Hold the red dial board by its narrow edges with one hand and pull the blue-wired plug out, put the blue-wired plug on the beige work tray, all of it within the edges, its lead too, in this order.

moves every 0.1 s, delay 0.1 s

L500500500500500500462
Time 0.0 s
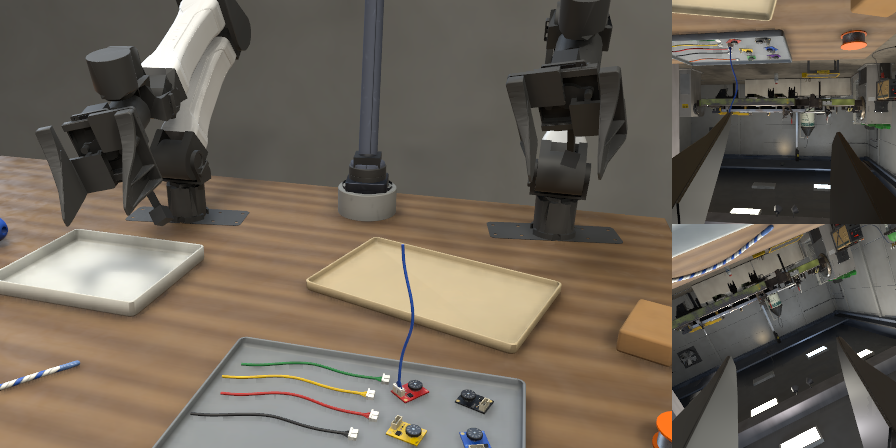C522 R428562425495519402598481492075 L566552426463546419585482451075

L494499490498501501500
L484497474496501503500
L468499458496505503500
L451503444499510504500
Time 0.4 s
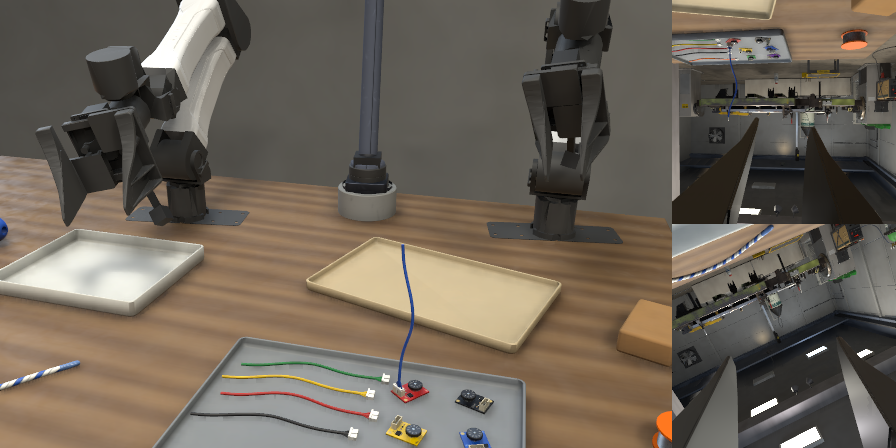C522 R428562425496519402598481492075 L565552425463546420585482451037

L439512437502515502500
L434520434505517501500
L432521434506519500500
L431523434507520500500
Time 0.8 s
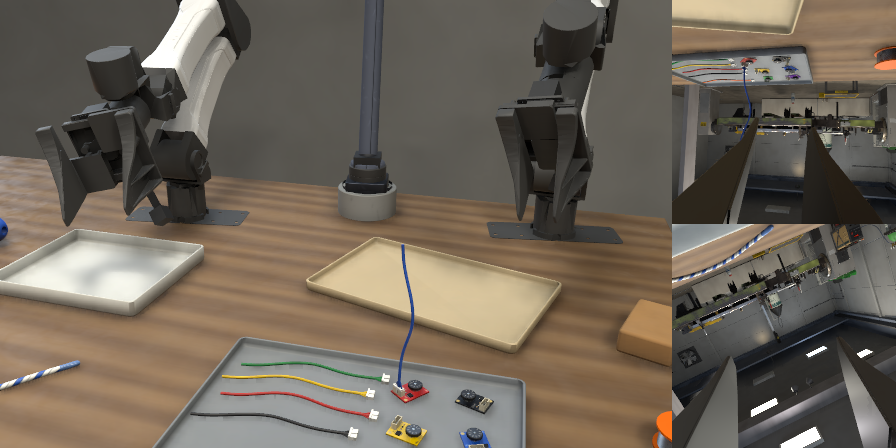C522 R428562425496519402598481492075 L553561412457555429579486441037

L432528439510521499500
L435534445513522498500
L440535451514522498500
L446532457514520498500
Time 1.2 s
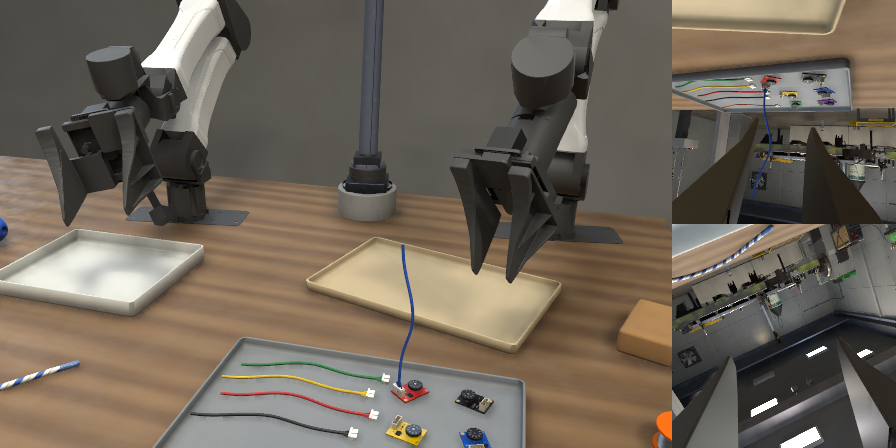C522 R428562425496519402598481492075 L537571395448565444569492428037

L455526466512518498500
L465520476510514499500
L475513486507511499500
hold
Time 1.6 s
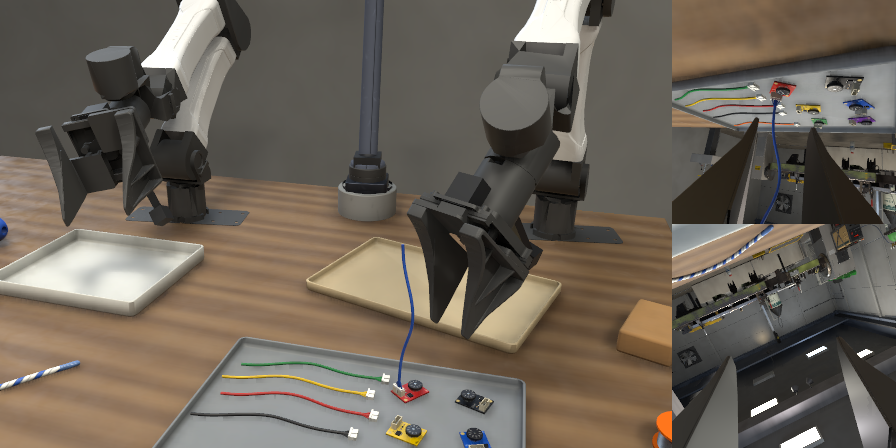C522 R428562425496519402598481492075 L525578383443569457559498419037

hold
L494504503
hold
hold
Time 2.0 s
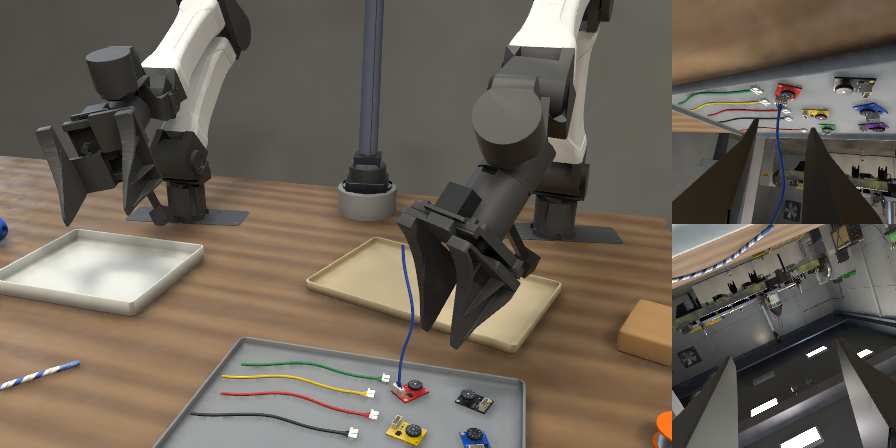C522 R428562425496519402598481492075 L523579382441571460556500417037

L494502499
L487501490498501502500
L479502481496500503500
L473508476495501504500
L469515475495502505500
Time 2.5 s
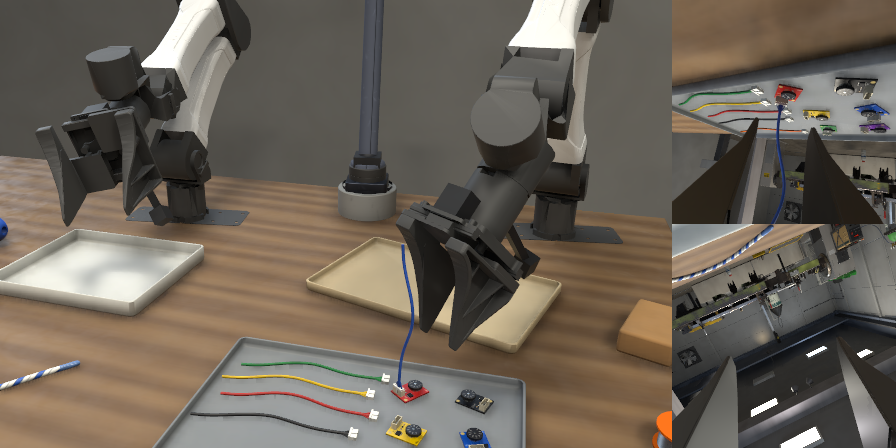C522 R428562425496519402598481492075 L523579382441571461556500417037

L474524483497503504500
L482531493500503503500
L489530499
L493525502502502502500
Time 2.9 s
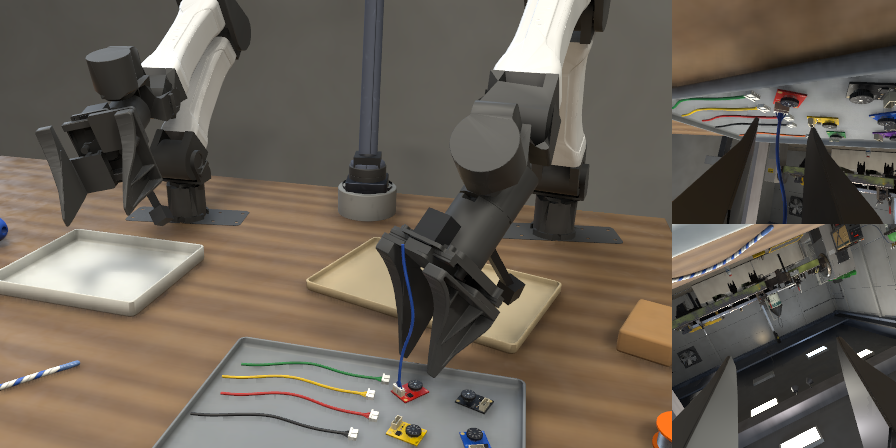C522 R428562425496519402598481492075 L517585378439569460555500416037

L495522504
L496521505
L497520506
L497519506503501500500
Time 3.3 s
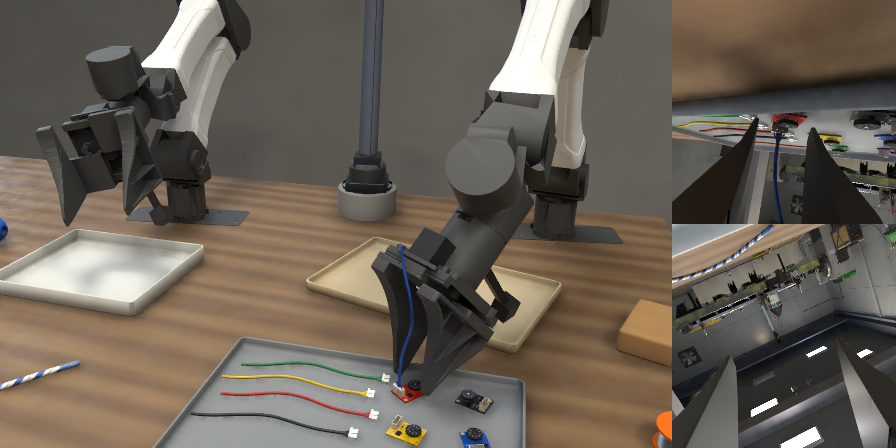C522 R428562425496519402598481492075 L516588377438568461554500416037

hold
hold
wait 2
L498516507503501500486
hold
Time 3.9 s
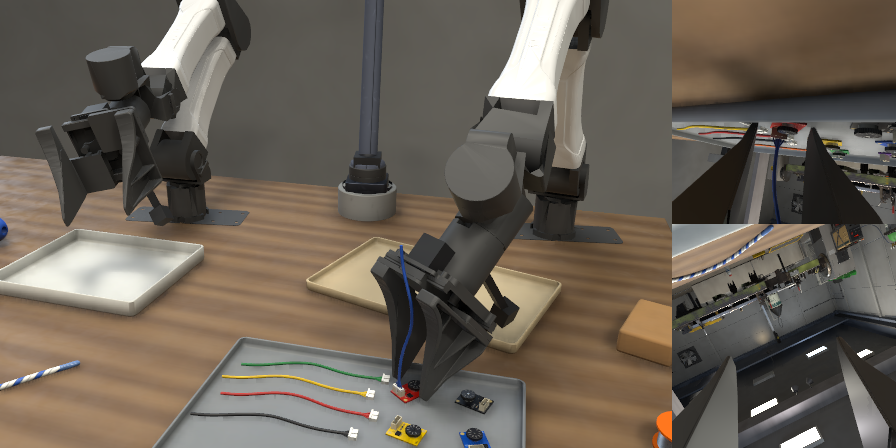C522 R428562425496519402598481492075 L516589377438568461554500416037

hold
L499516507504501499500
L499516507504501499477
hold
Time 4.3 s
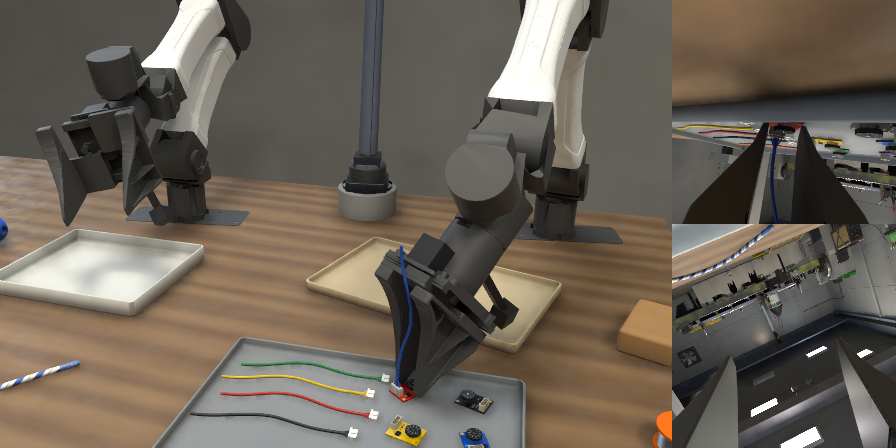C522 R428562425496519402598481492075 L516589377438567460553500415023

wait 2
R508504499505493504460 L500506509503504500500
R523510497515480510460 L499489510502509501500
R541508489522465516460 L499474514501515502500
R558496477526450521500 L499461519501521504500
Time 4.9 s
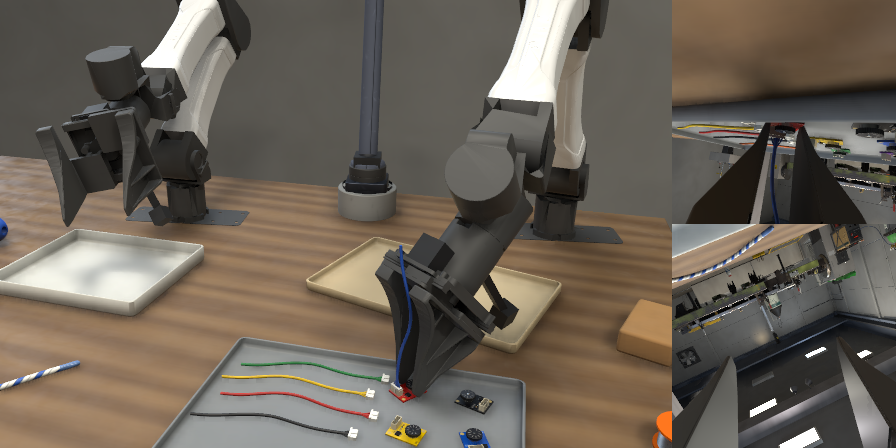C522 R428562425496520402598481492075 L516589377437567460553500415021

R573483467524439524460 L500446524500525506500
R583477464521432523474 L501431526496528509500
R592482467518429521500 L504426531494528511500
R599490473516427518500 L507432542494528511500
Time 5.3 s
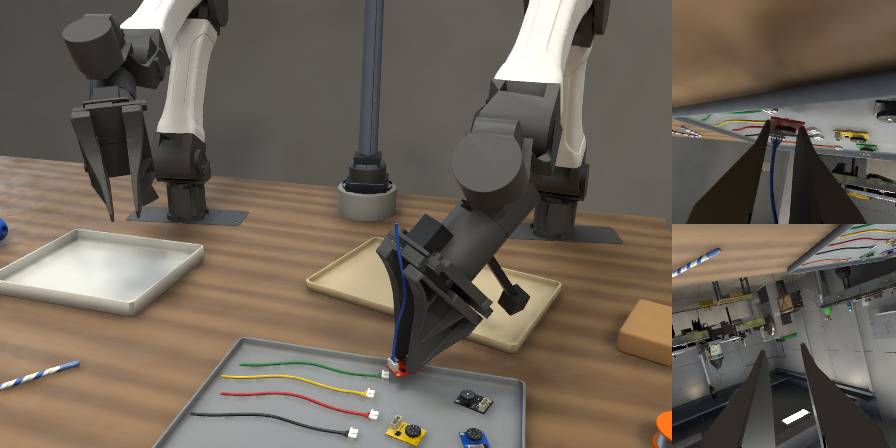C522 R442558414529541413595497530025 L516583381431567473539503408021

R604499481514427514500 L508445551496527510500
R608506488512428510500 L508458554498524508500
R610511495510431506500 L508471551499520506500
R610515500507435502500 L508483545501515504500
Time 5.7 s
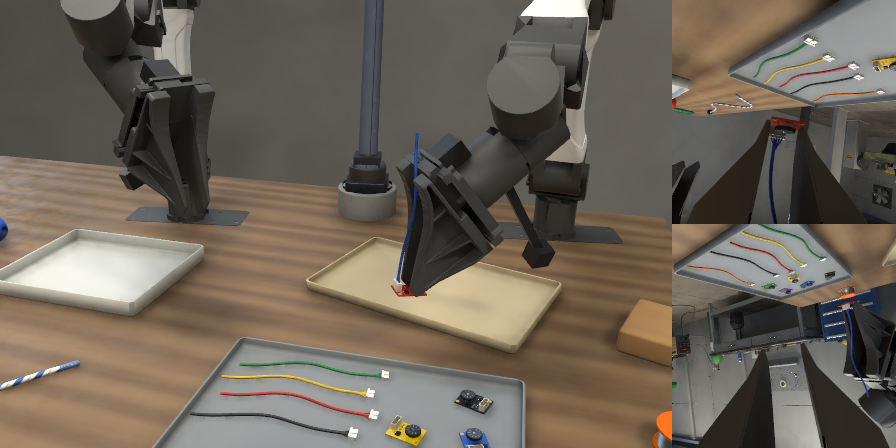C522 R468553402564555446562505578025 L517566389421559483519498402021

R604517505506442499500 L507490535
R592517509505450497500 L505494524501507502500
R574515512505461496500 L504495516
R555512513504471496500
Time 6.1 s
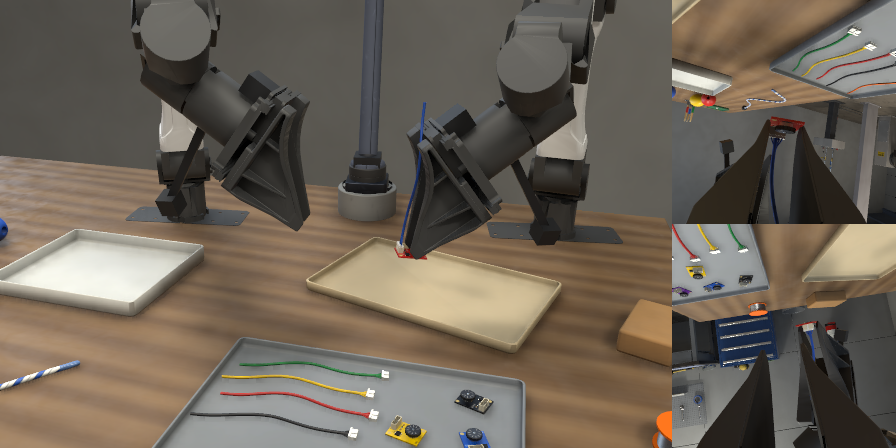C522 R496556397580558485515504599025 L518562398418557492508498400021

R536508513504480497500
R521505511
hold
hold
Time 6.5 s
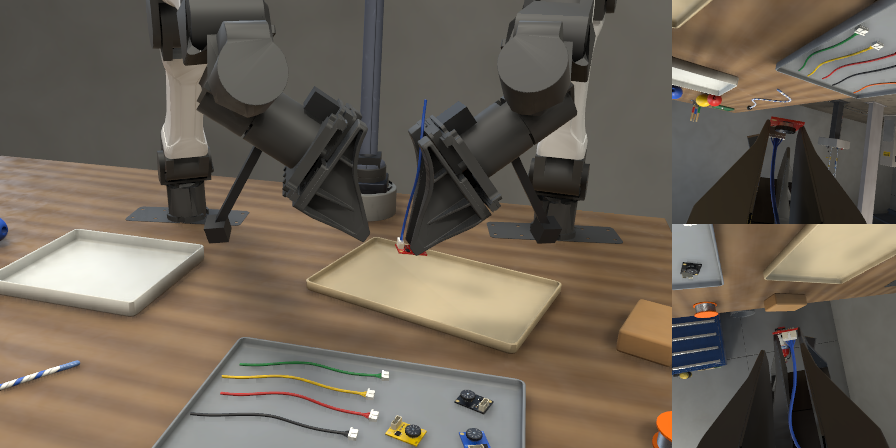C522 R509558399582557505493502600025 L518562399418556493507498400021

hold
hold
hold
R511502497498500500500 L495494502498502503500
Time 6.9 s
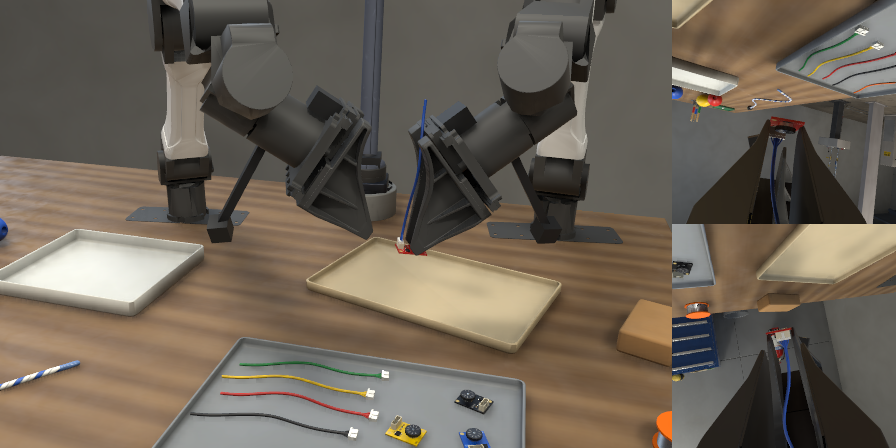C522 R510558400582557507491501600025 L518562399418556493507498400021

R515502493495502502500 L488491499496504506500
R520501493494502503500 L485489498495505506500
R521502494493501503500 L485488497494505507500
R518502496 L487490498
R513502497 L488491499
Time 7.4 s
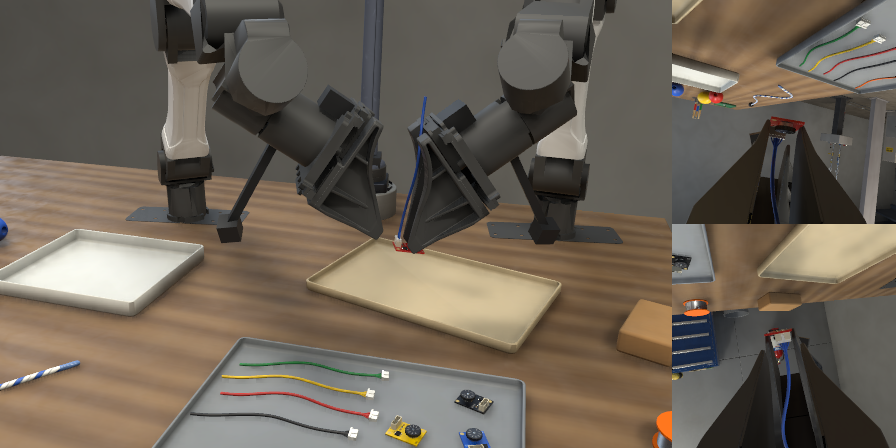C522 R513558400582557506491504599025 L517561399416554494505497400021

R508502497
hold
R502502499499501501500 L496497500498501502500
R501502501500500501500 L499499500499500501500
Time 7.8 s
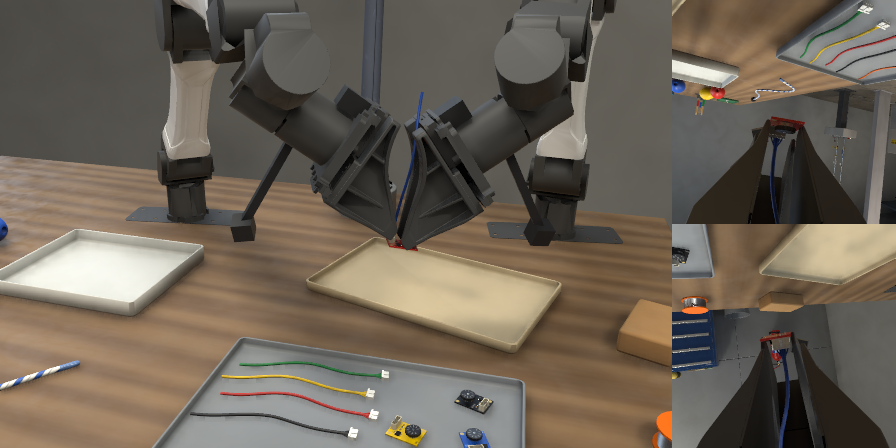C522 R516558399581558504491507599025 L515560399415552494504494400021

L500499500
L501499501500500500500
hold
L500500501
R502501501500499500500
R508499500498498499500
R513497498496498498500
R508498499497499499500
R501500499500500500500
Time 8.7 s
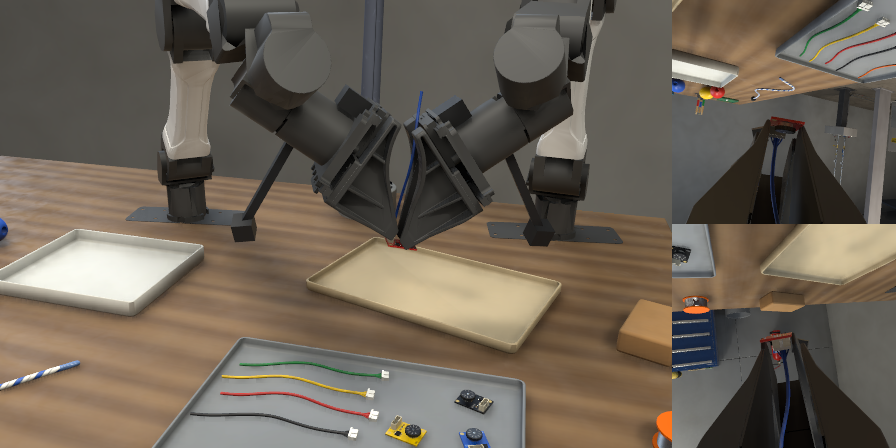C522 R516558399581558504491507599025 L515559398415552493504494400021

R497501499
hold
L500499501
hold
L500500502
L502501504502500499500
L503503506503500498500
L502502503502500499500
L501500501500500500500
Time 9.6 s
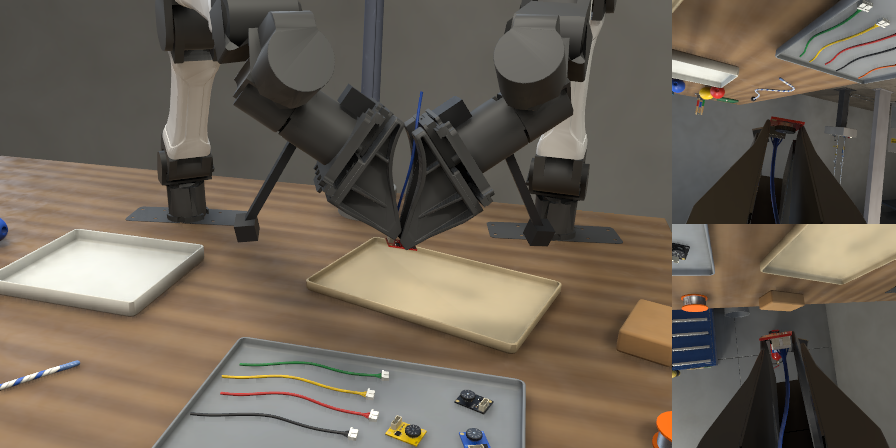C522 R516558399581558503491508599025 L516560399415552493504494400021

L500498499
hold
hold
R499501501501500500484
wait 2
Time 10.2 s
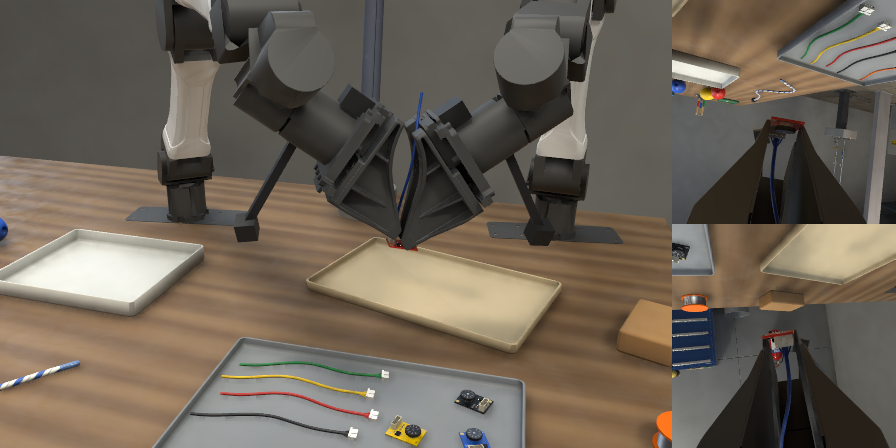C522 R516558399581558503491508599015 L516560399415553494504495400021

R499501500500500500497
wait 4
R503490499498499497500 L505510503503499496500
R507479498495498494500 L511522506506497492500
R510467497492497490500 L517533509510496488500
R513456497490496487500 L522543513513494485500
R515446497487495485500 L527551516515493482500
R516438497486494483500 L531557520518493479500
R518432498484493481500 L534562523519492477500
R518426498483492480500 L537566525521492475500
R519423499482492479500 L538568527522492474500
R519420499482492479500 L539569528522492474500
R519421499482492479500 L538569527522492474500
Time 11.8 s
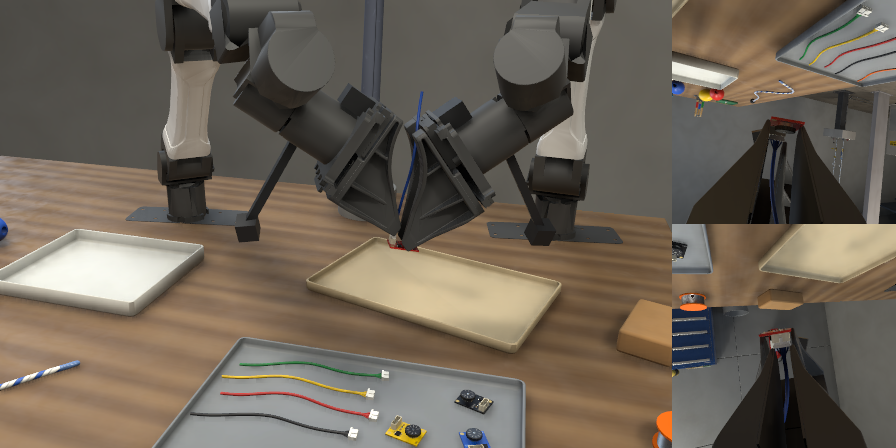C522 R517556399583555504490509599011 L517562399417556493506496400021

R513432499 L530552525
L518523512
hold
hold
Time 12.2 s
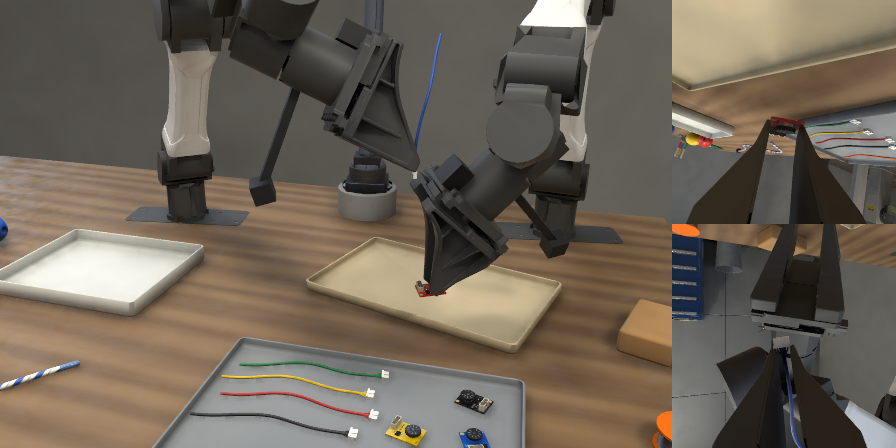C522 R521540398590544501487523596011 L525577405429571500512512401021

hold
hold
hold
hold
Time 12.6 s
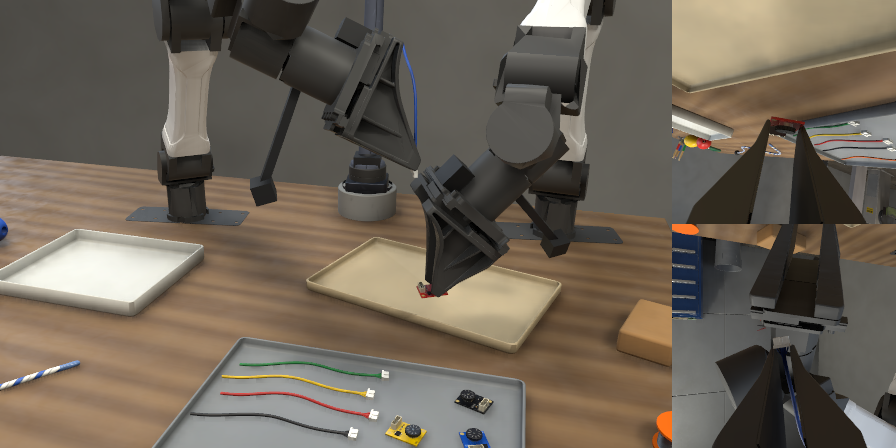C522 R521540399590544501487523596011 L525577405430571500513512402021

hold
hold
hold
hold
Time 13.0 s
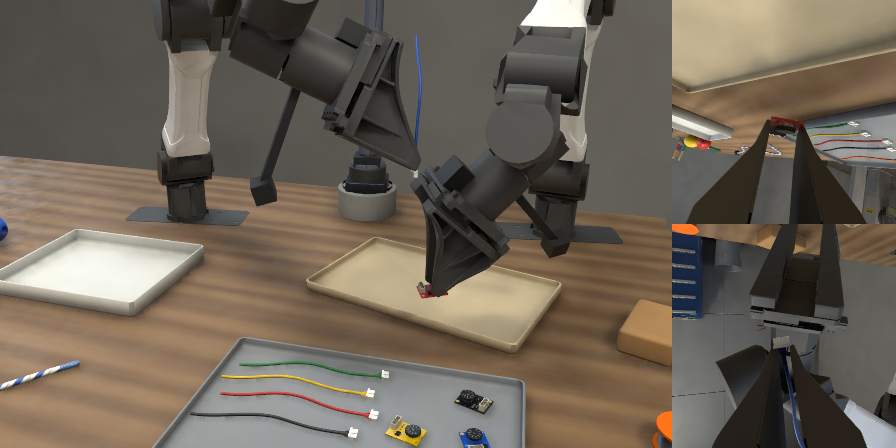C522 R521540399590544501487523596011 L525577405430571500513512402021

hold
hold
hold
R481498500502507508500 L504497490497491500500
R461507501507516519500 L503490476494483501500
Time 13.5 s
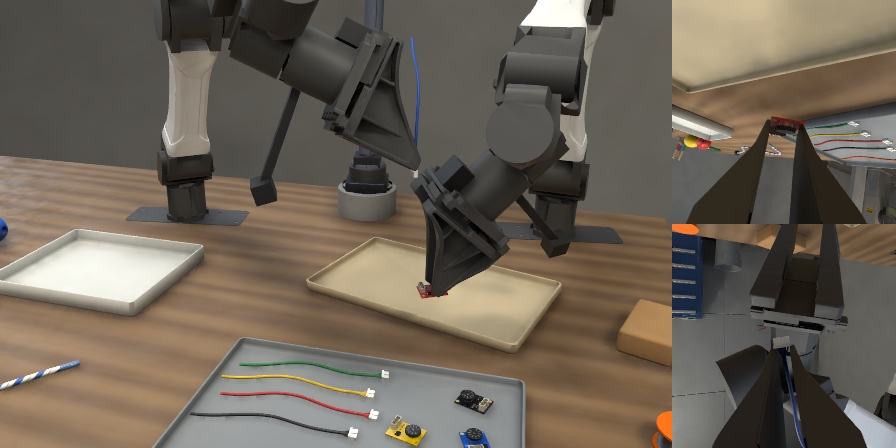C522 R521540399590544501487523596011 L525577405430571500513512402021

R450515509511524528500 L497489458492477501500
R445521519514531534500 L489488440489474502500
R450522530513534535500 L480490427487473503500
R461526543512534534500 L473495419487473503500
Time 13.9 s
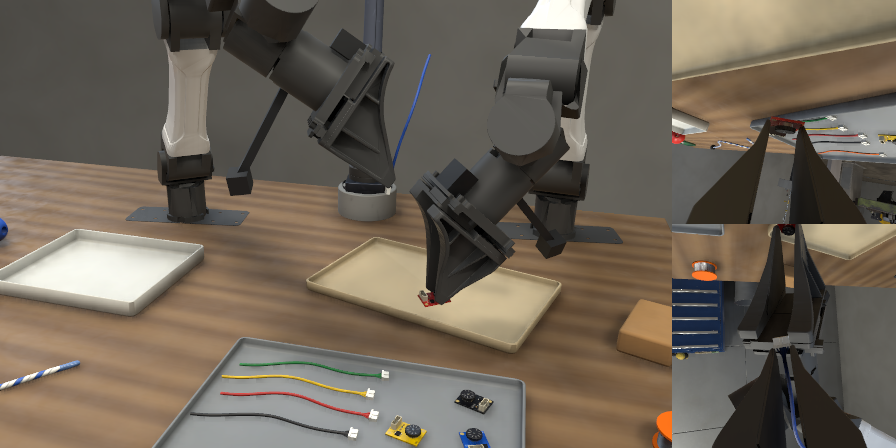C522 R513545399580559494497514599011 L525577399431572488526509404021

R474536555513533533500 L469505419487474504500
R488547562514531532500 L470518428490476503500
R494557565515530532500 L477532453494480501500
R496564563515530533500 L485541475498484499500
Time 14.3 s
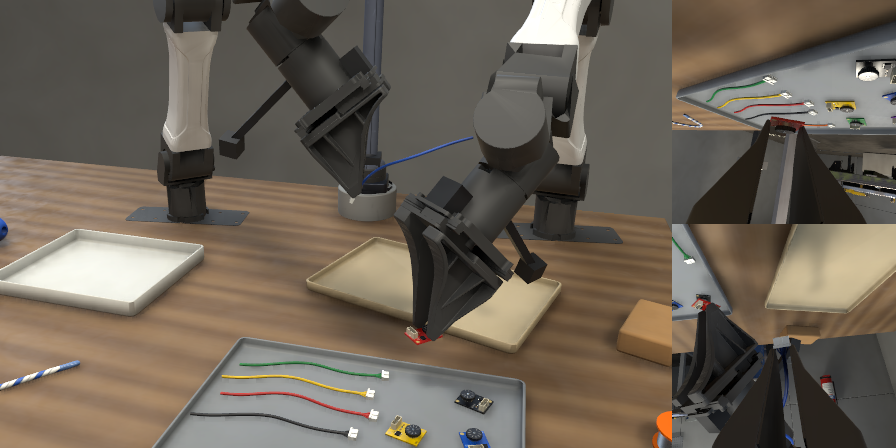C522 R508554414559580487517504598011 L519578381434568468544501410021

R494566564516530535500 L492538488499488499500
R493566565516529537500 L496533496500492499500
R498564558515527537500 L499529501
R501565550515525537500 L500525501
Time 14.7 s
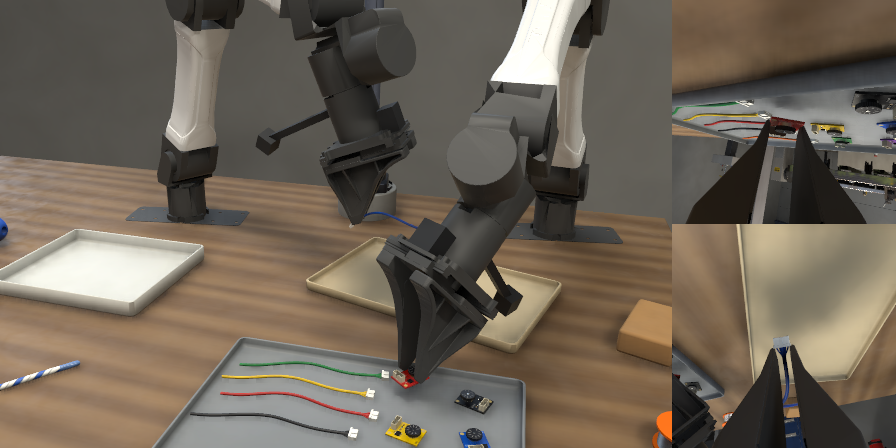C522 R509568432533594490535498594011 L516586377438568461553500415021

R504561536512521533500 L500521501
R507550520508517526500 L500518502501498499500
R507536506503513516500
R504527500500509509500
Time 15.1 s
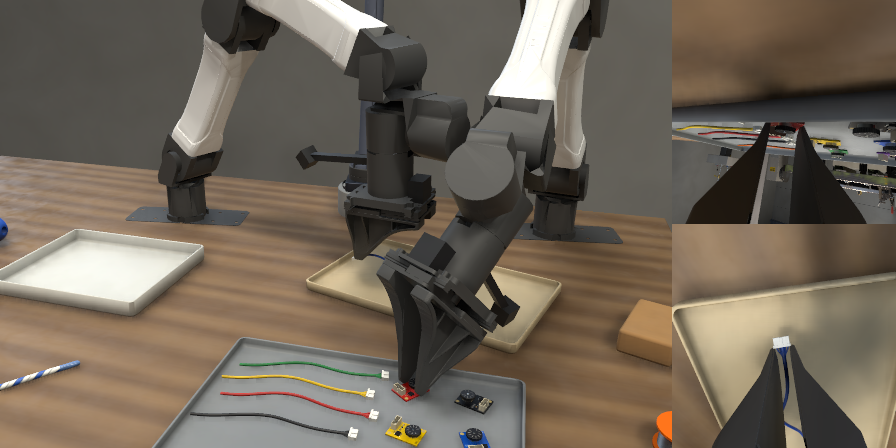C522 R511586443504600500549498587011 L516589377438568460554500416021

R500522499
R498518500
R498517500
R497516502500502503500
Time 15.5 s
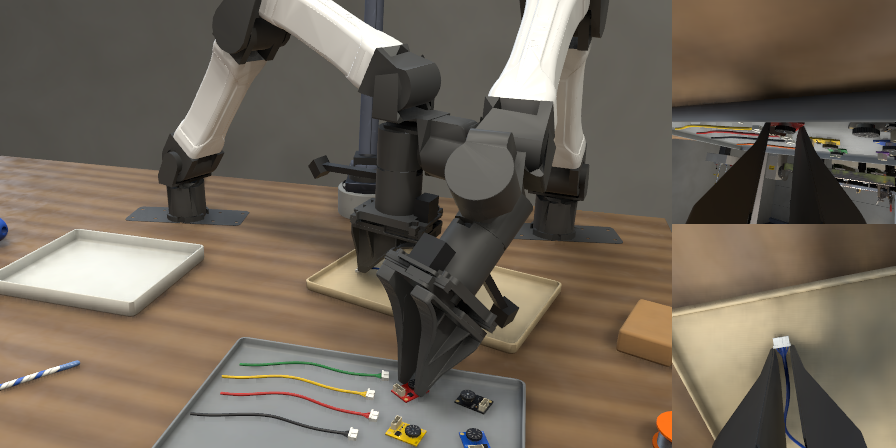C522 R512590442500600499554500584011 L516589377438568460555499416021

R496515502
hold
hold
R500500500500500500500
hold
hold
hold
R500500500
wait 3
R500500500500500500516 L501515505503500498510
L501515505503500498509
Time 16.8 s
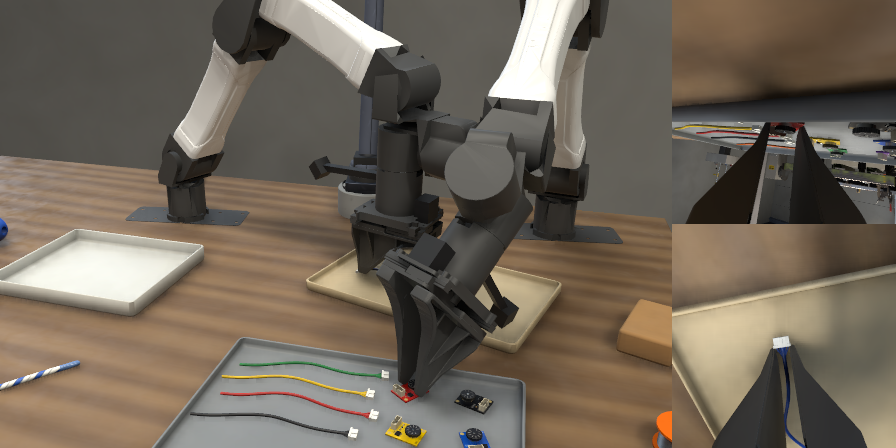C522 R512590442500600499555500584011 L516589376438568459555499416021

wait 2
R502499499499500499500 L501511505
R507494497497500494500 L503495506
R512486494493499487500 L505478507
R512476494490499481500 L507464509503501499500
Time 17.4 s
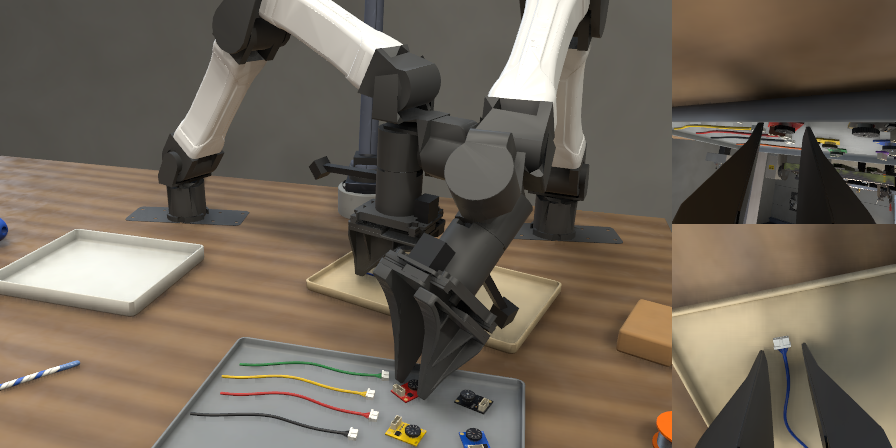C522 R512590442501600499555500584027 L516589376438568459555499416030

R509463495487498476526 L510450510502502499523
R507453496485498473500 L511438508499502501500
R505449498483498472500 L511432506496503503500
R500452501484498473500 L513439505495502503500
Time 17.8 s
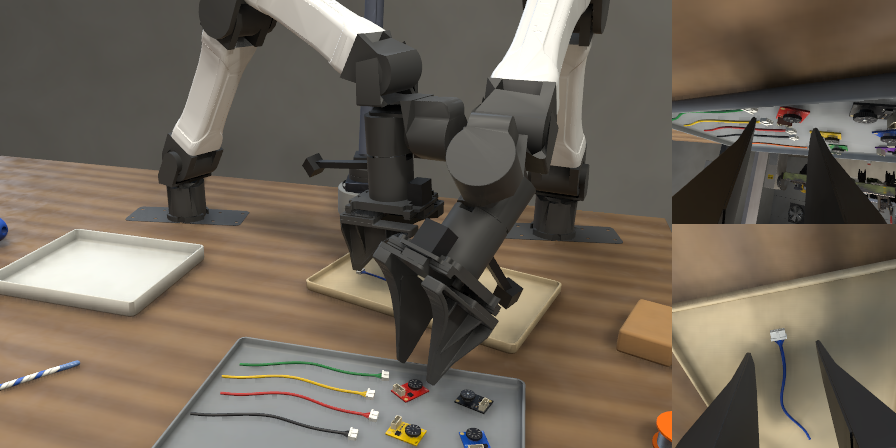C522 R512585442513599492555500584053 L518584379440570462555501416051

R493459505485499476500 L516453506497501503500
R488468508488499480500 L514470507
R487476509490499484500 L510482506
R491484505
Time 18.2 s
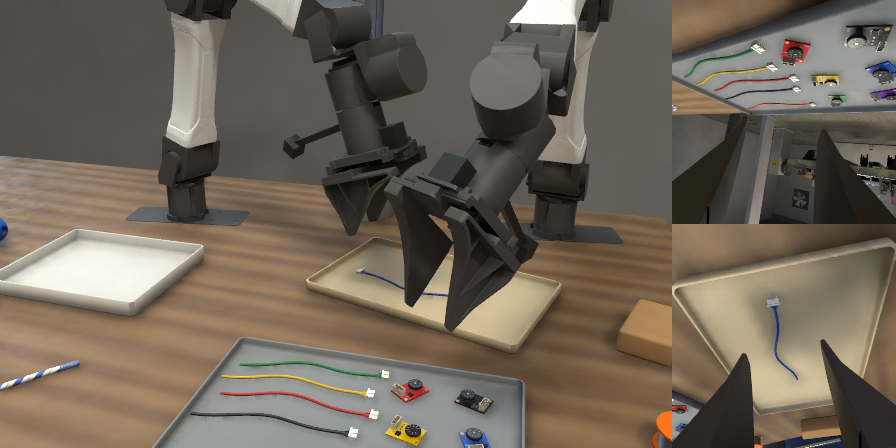C522 R510573444532592480554500584053 L521570379438567459554499416053

hold
R499495499
hold
hold
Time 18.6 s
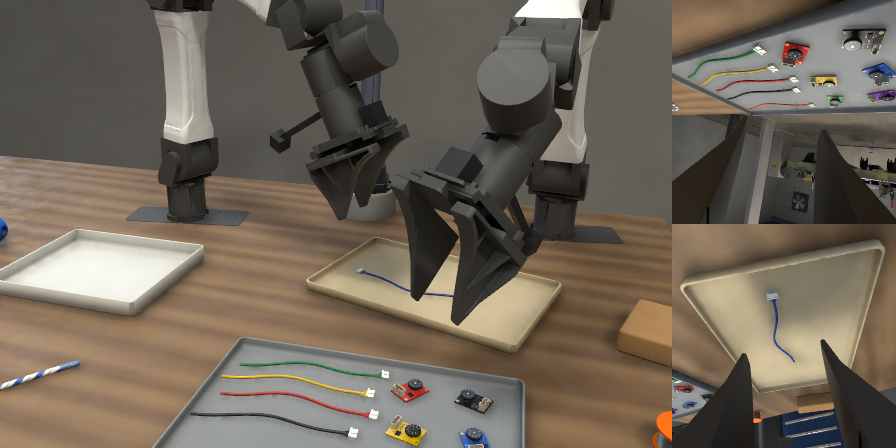C522 R508570446539589475554500584053 L522570380438568460554500416053

hold
hold
hold
hold
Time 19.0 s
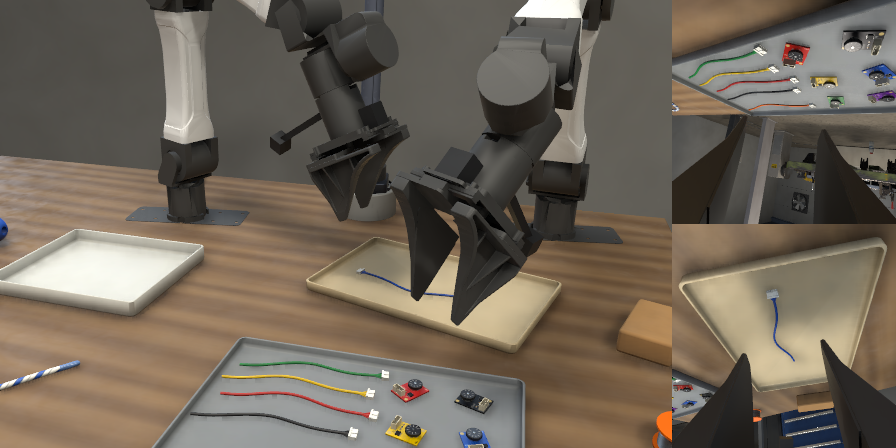C522 R508570446540588475554500584053 L522570381438568461554500416053

hold
hold
hold
hold
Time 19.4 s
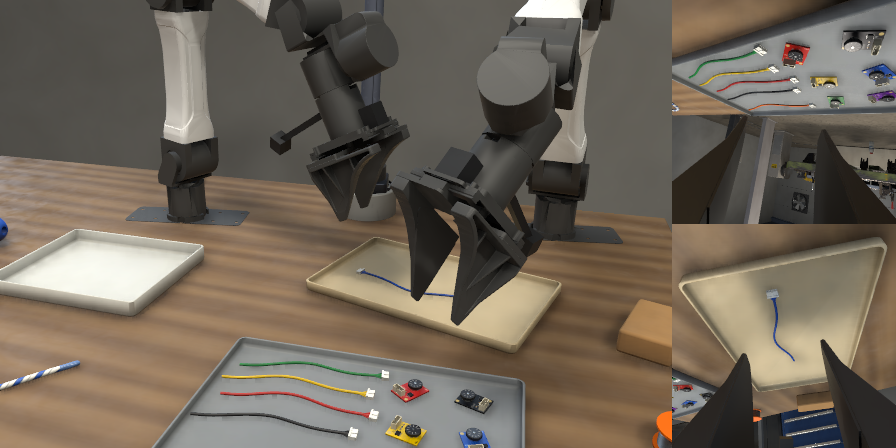C522 R508570446540588475554500584053 L522570381438568461554500416053

done
